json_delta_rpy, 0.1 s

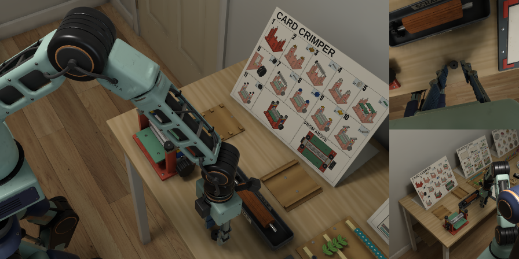R 409 -352 40, 1 0 -100, -3 -100 0, 41. Base. Camera 63 -766 1104, 35 51 -78, 83 -56 1

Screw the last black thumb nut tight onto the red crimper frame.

{"arm": {"position": {"x": -0.6, "y": 0.0, "z": -2.9}}}
